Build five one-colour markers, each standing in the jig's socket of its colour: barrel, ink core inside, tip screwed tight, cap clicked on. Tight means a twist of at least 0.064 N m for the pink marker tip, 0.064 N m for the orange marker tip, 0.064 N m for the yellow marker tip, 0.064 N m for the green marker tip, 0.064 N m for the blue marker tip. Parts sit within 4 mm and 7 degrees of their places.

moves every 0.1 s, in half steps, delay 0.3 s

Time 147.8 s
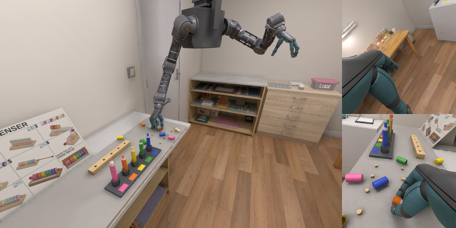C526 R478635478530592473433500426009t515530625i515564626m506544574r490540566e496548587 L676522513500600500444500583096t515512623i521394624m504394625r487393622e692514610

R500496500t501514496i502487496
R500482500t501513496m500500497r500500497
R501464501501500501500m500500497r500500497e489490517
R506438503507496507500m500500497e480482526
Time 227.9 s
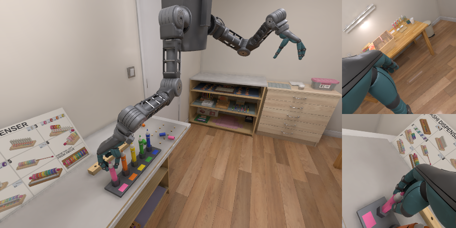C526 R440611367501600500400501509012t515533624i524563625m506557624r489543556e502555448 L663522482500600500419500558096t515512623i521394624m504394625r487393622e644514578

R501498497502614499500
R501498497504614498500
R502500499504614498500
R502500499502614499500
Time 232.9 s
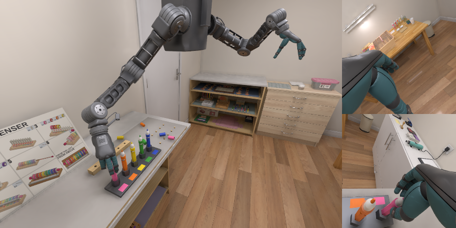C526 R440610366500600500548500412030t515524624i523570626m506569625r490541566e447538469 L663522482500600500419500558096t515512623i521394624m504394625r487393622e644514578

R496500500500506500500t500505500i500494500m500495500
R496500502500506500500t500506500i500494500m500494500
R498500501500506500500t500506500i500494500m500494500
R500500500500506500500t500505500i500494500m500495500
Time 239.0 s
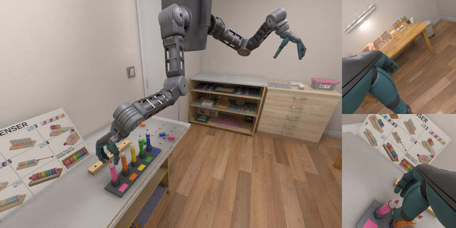C526 R439601366500600500401500516034t515522625i524571625m506571626r490540565e505553445 L663522482500600500419500558096t515512623i521394624m504394625r487393622e644514578

R507476519498390501500e422506610
R510484522498390501500
R510490526500388500500
R513496527499388498500
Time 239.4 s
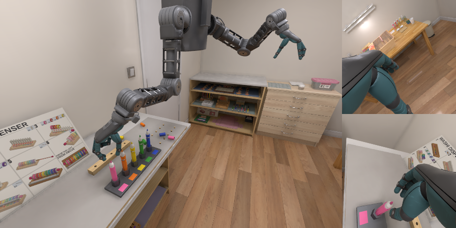C526 R441596369500600500419500441034t515522625i524571625m506571626r490540566e495557467 L663522482500600500419500558096t515512623i521394624m504394625r487393622e644514578

R511498528499388498500
R511502528499390498500e376440537
R510508526499390498500e392442509
R511516523499388498500e409448481
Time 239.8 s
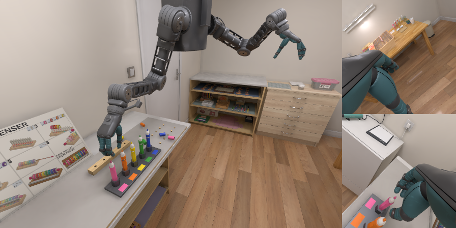C526 R444594374499600500485500401034t515522625i524571625m506571626r490540566e470550484 L663522482499600500419500558096t515512623i521394624m504394625r487393622e644514578

R507520519499388498500e424456452
R505524511499390498500e440464429
R502526504499394498500
R501526502500402500500
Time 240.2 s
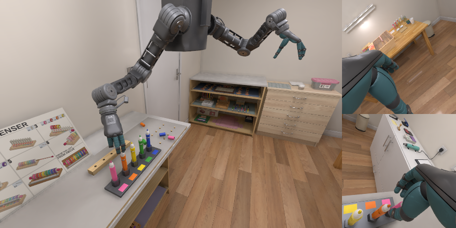C526 R446597380499600500560501420034t515522625i524571625m506571626r490540566e451540483 L663522482499600500419500558096t515512623i521394624m504394625r487393622e644514578

R498522501500414500500
R500522500500424500500
R499522498500440500500
R499524498500454500500
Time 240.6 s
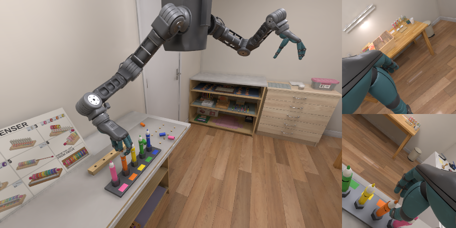C526 R446603380500600500597500476034t515522625i524571625m506571626r490540566e443534466 L663522482500600500419500558096t515512623i521394624m504394625r487393622e644514579

R500524500500468500500
R500522500500478500500
R500514500
hold
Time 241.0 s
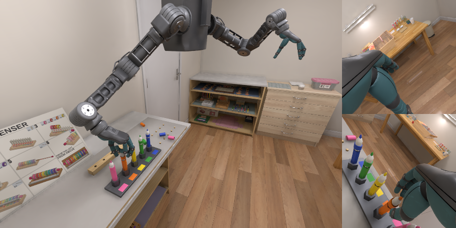C526 R446607380500600500599500512034t515522625i524571625m506571626r490540566e443531454 L663522482500600500419500558096t515512623i521394624m504394625r487393622e644514579

R500500500501500502500
hold
Rt500506500i500496501m501494500
R501500502500502500500
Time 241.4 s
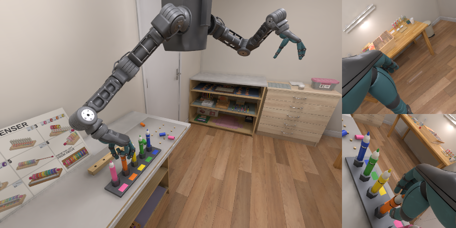C526 R446609380500600500599500516034t515522625i524571625m506571626r490540566e443531452 L663522482500600500419500558096t515512623i521394624m504394625r487393622e644514578

R503500501500504500500t500506500i500495500m500494500
R503500501500506500500t500506500i499493500m500494500
Ri500493500m500494500
R500500500500504500500t500505500i500494500m500494500
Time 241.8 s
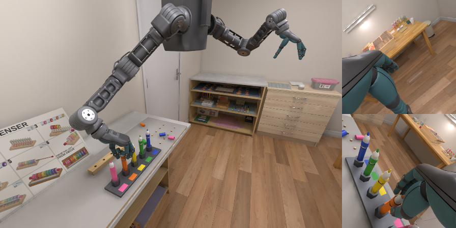C526 R447609380500600500599500515023t515528625i524567626m507565626r490540566e443531453 L663522482500600500419500558096t515512623i521394624m504394625r487393622e644514578

R500500500500504500500t500502499i500498499m500498499
R500500500500504500500t501509497i499497498m500497498r500500499
R500500500500508500500t501514495i499494498m499495497r500500497
R499500498500522500500t501516495i499492498m499494497
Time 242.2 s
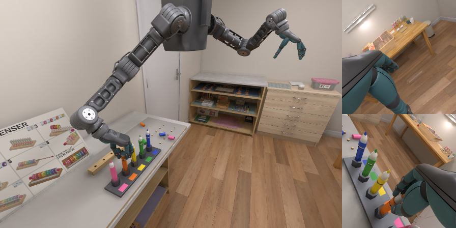C526 R447609380500600500599500512016t515530625i524561626m507560626r490540566e443532454 L663522482500600500419500558096t515512623i521394624m504394625r487393622e644514578

R500502500500544500500r500500497
R500502500500574500500m500494497r500500497
R500502500502598499500t503514496i498492497
R500502500502610499500r500500497
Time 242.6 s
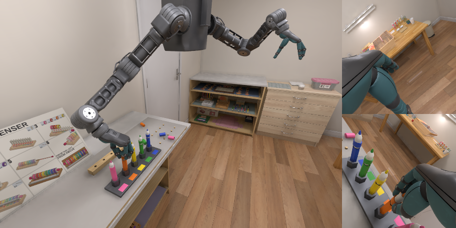C526 R447609380500600500600500496013t514533624i525561626m506560625r490540563e444533458 L663522482500600500419500558096t515512623i521394624m504394625r487393622e644514578

R500500500500608500500
R500500500497584499500r500501497
R502500499497556499500
R501500497500540500500
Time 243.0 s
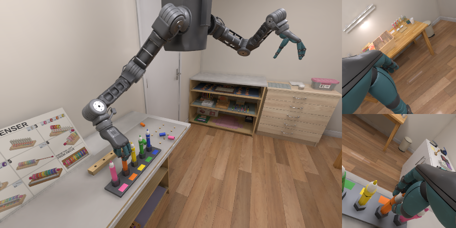C526 R446609380500600501572501431013t515532624i524561625m506559625r490540559e450540477 L663522482500600500419500558096t515512623i521394624m504394625r487393622e644514578

R501500497500536500500r500501498
R500500500500536500500
R500500500500540500500
R500500500500558500500e559528523
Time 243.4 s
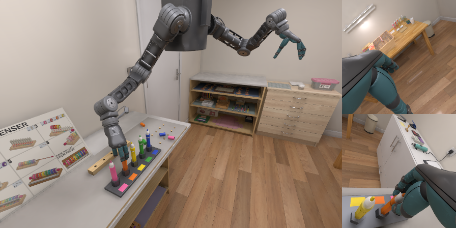C526 R446609380500600500544500410013t515532624i524561625m506559625r490541557e456543484 L663522482500600500419500558096t515512623i521394624m504394625r487393622e644514578

R500500500502578499500e567530526
R503502501502590499500e559522521
R500502500502592499500e550518512
R500500500500594500500e550520498
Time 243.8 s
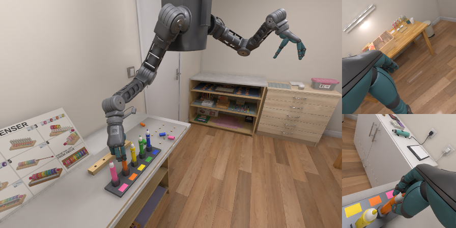C526 R446610380501600501505501400013t515532624i524561625m506559625r490542556e466547489 L663522482500600500419500558096t515512623i521394624m504394625r487393622e644514578

R500500500501598502500e542522482
R500502500503602501500m500495499r500501500e528518467
R499500498503598501500e511514453
R499500498501594502500
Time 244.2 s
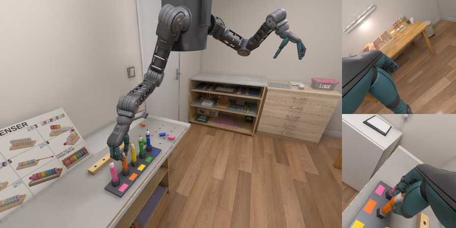C526 R446610381501600500443501418013t515532624i524561625m506559624r490542556e476551489 L663522482500600500419500558096t515512623i521394624m504394625r487393622e644514578

R500500500501596502500e563526424
R503502501502604499500
R498502501504610498500
R500500500504614498500
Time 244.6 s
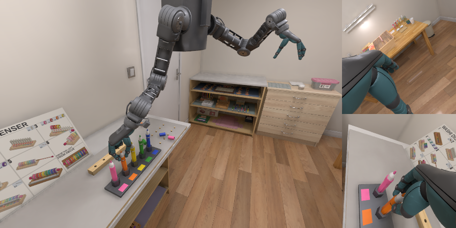C526 R446609380500600499404500473013t515532624i524561625m506559625r490543556e484555478 L663522482500600500419500558096t515512623i521394624m504394625r487393622e644514578

R503500501504614498500e546488378
R503500501502614499500
R500500500502614499500
R500500500504614498500e530452371
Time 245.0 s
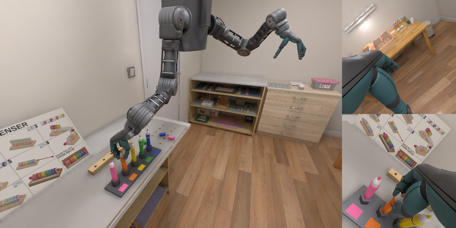C526 R446609381500600499413501549013t515532624i524561625m506559625r490543556e497556456 L663522482500600500419500558096t515512623i521394624m504394625r487393622e644514578

R500500500504614498500e535434364
R504500498501614497500t504515496i498491498e526418364
R504500500501614497500e504408374
R503500501501614497500e478408393
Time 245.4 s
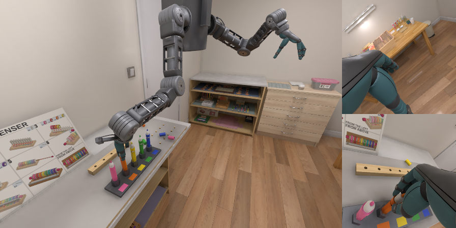C526 R446609381499600499474501597013t514532624i524561625m506559625r490543556e504547430 L663522482500600500419500558096t515512623i521394624m504394625r487393622e644514579

R504502500504592498500
R504500498502550499500
hold
hold
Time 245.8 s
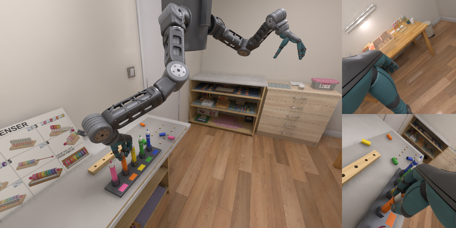C526 R446609381500600499548501588013t516532625i524562626m506559625r490543556e501531410 L663522482500600500419500558096t515512623i521394624m504394625r487393622e644514579

Rt502512496m500497498
Rt501510497i498492497m500498499
hold
R500502500
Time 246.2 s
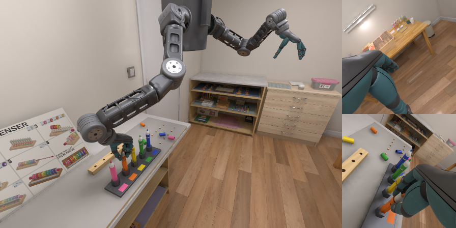C526 R447609381499600500554501584013t516532624i524562626m506559625r490543556e500530409 L663522482500600500419500558096t515512623i521394624m504394625r487393622e644514579

hold
R501502502
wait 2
R500502500500492500500t501509497i499494498
R500502500500480500500t500503499i500498499m500499499
R500502500500464500500t500499500i500501500m500501500e519508507
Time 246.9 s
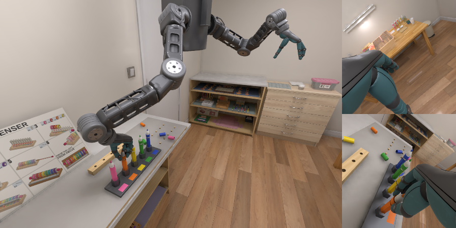C526 R447610381499600500554501584014t516532624i524562626m506560625r490543556e501530409 L663522482500600500419500558096t515512623i521394624m504394625r487393622e644514579

R498502501500450500500t500497500i500503500m500503500
R498500501500434500500t500495500i500505500m500506500
R499500503500420500500t499492500i500508500m500510500r500498504
R500500500498406501500t499495500i500505500m500508500r500499505
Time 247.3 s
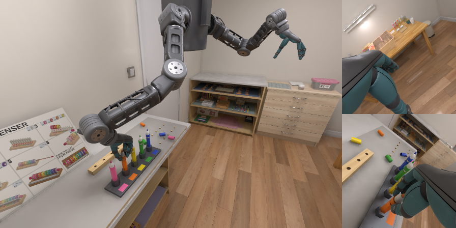C526 R447610381500600500538501593016t516530624i524563626m506560625r490543556e504532411 L663522482500600500419500558096t515512623i521394624m504394625r487393622e644514578

R500500500498396501500r500499506
R500502500499390503500m500501500r500499506
R500502500499390503500
R499500498500390500500r500499503
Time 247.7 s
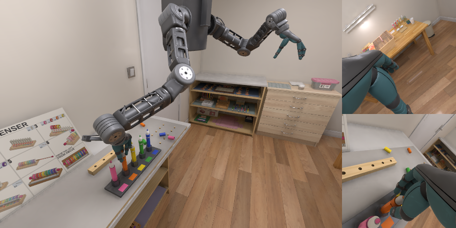C526 R446610381500600499479501598031t515524624i524570626m506570625r490542560e515540422 L663522482500600500419500558096t515512623i521394624m504394625r487393622e644514578

R499500498500390500500
R499500498498390501500r500500501
R501500502498390501500
R498500501498390501500
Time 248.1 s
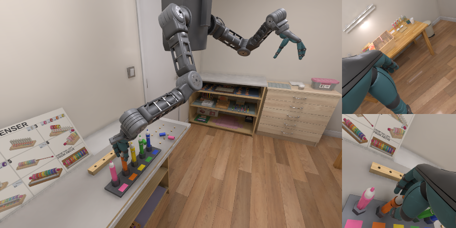C526 R446610381501600500416501555032t515523624i524570626m506570625r490540565e523549442 L663522482500600500419500558096t515512623i521394624m504394625r487393622e644514578

R497500499498390501500
R499500498498390501500
R499500498498390501500
R498500501497390499500
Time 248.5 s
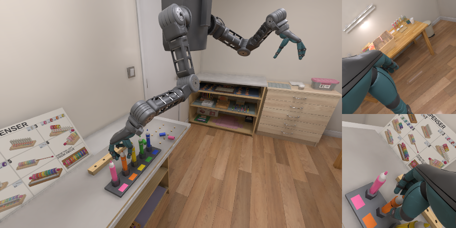C526 R446610380500600500402500480032t515523624i524570626m506570625r490540566e519555465 L663522482500600500419500558096t515512623i521394624m504394625r487393622e644514578

R498500501499392498500
R497498499499400498500
R499498498499408498500
R497500499498412496500e341446520
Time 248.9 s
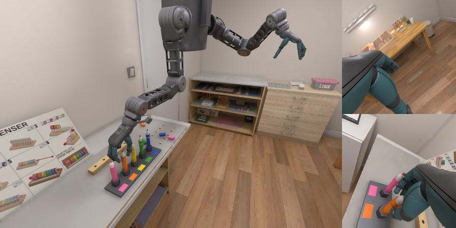C526 R447610380499600500445500417032t515523624i524570626m506570625r490540566e495556484 L663522482499600500419500558096t515512623i521394624m504394625r487393622e644514578

R498500501499412498500
R496500500499412498500
R500500500501404497500
R497500499501396497500e419458428
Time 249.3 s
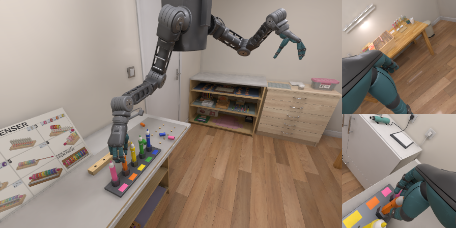C526 R447610380499600500507500400032t515524624i524570626m506570625r490540566e465547489 L663522482499600500419500558096t515512623i521394624m504394625r487393622e644514578

R496498497499392498500
R500498496499392498500
R499496498500396500500
R497496499500404500500
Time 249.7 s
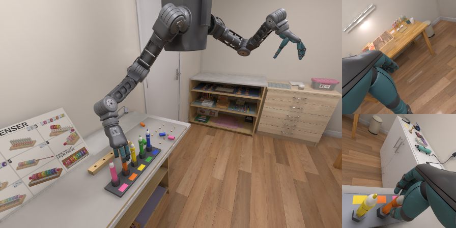C526 R447610381499600500569501428032t515524624i524570626m506570625r490540566e448538476 L663522482499600500419500558096t515512623i521394624m504394625r487393622e644514578

R498498501500416500500
R500500500500428500500
R500500500500456500500
R499500498500482500500
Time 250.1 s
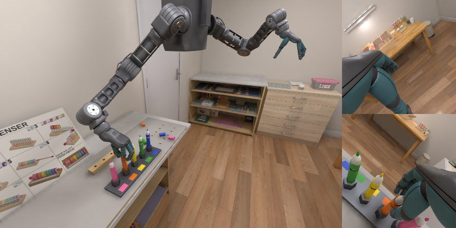C526 R447610381500600500600500490032t515524624i524570626m506570625r490540566e442532458 L663522482500600500419500558096t515512623i521394624m504394625r487393622e644514578

hold
hold
hold
hold
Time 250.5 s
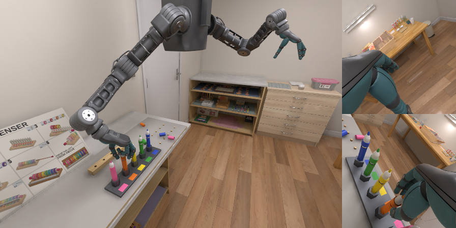C526 R446610381500600500599500517032t515524624i524570626m506570625r490540566e442530452 L663522482500600500419500558096t515512623i521394624m504394625r487393622e644514578

R500500500500502500500t500505500i500494500m500496500
R500500500500504500500
R500500500500506500500t500505500i500494500m500496500
R500500500500506500500t500505500i500494500m500496500
R500500500500506500500t500504500i500494500m500496500
R500500500500510500500t500504500i500494500m500496500
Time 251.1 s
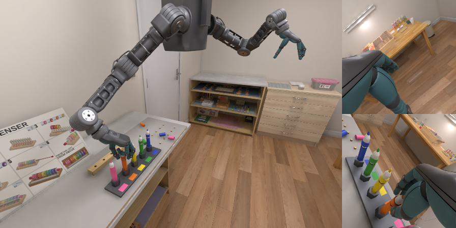C526 R447610381500600500599500515023t515528624i524565626m506567625r490540566e442530453 L663522482500600500419500558096t515512623i521394624m504394625r487393622e644514578

R500500500500524500500t500499500i499499500m500496501
R500500500500544500500m500496500
R500502500500574500500m500495500
R500502500500598500500t501506499i500496499m500499499
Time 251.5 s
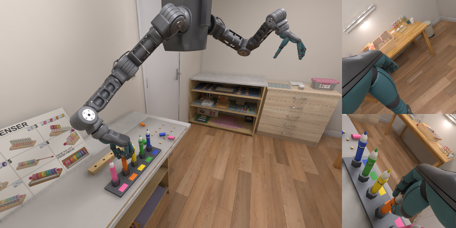C526 R447610380500600500600500509016t515530625i525560626m506562625r490540566e442531455 L663522482500600500419500558096t515512623i521394624m504394625r487393622e644514578

R500502500502610499500t502513497i500493498m500498499r500500498
R500500500502612499500t502518495i499491497m500497498r500500497
R500500500500614500500t503517495i498491497m500494497e555534593
R502500499500612500500r500500497
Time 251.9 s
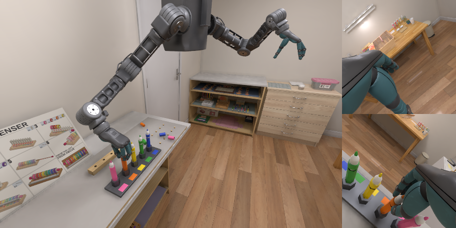C526 R446610380500600501589501455016t514529625i524559626m506559625r490540566e446537472 L663522482500600500419500558096t515512623i521394624m504394625r487393622e644514578

R502500499500604500500r500500497
R501500497500596500500e577536541
R502500499500594500500r500500497e567530526
R502500499501594502500e559524512
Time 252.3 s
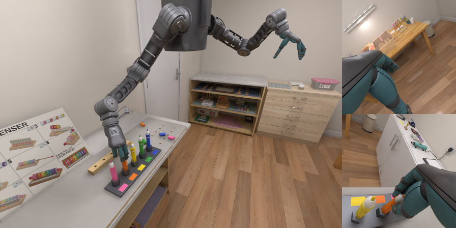C526 R446610380500600501531501405013t513531624i524559626m506559625r490540562e458543488 L663522482500600500419500558096t515512623i521394624m504394625r487393622e644514578

R500502500501594502500e554524497
R502502499501600502500t504516496r500501498e546524480
R502502499503606501500e529522464
R502500499503610501500e517518443
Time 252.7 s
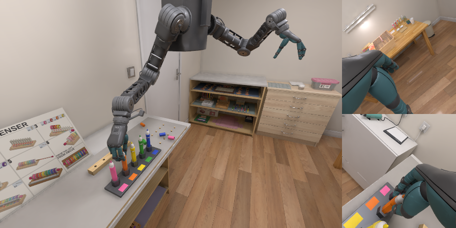C526 R446610381501600501466501406013t513531624i524559626m506559625r490540559e471549491 L663522482500600500419500558096t515512623i521394624m504394625r487393622e644514578

R499500498501612502500i498490497r500501499e537524425
R500500500501614502500
R502500499503614501500
R502500499504614500500e571512384
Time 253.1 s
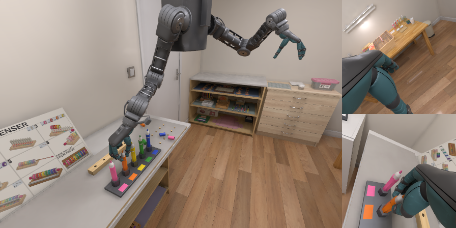C526 R446610381501600500411501454013t514531625i524559626m506559625r490541557e477553481 L663522482500600500419500558096t515512623i521394624m504394625r487393622e644514578

R502500499504614500500
R503500501504614500500
R503500501504614498500
R503500501502614499500t505516495r500501499e536464379
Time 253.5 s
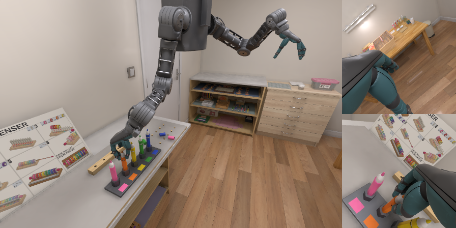C526 R446610381500600499405501532013t514531625i524559626m506559625r490542556e492556459 L663522482500600500419500558096t515512623i521394624m504394625r487393622e644514579

R502500499502614499500e541448372
R502500499502614499500e540432366
R502500499502612499500e522418370
R503500501504612498500e500410383
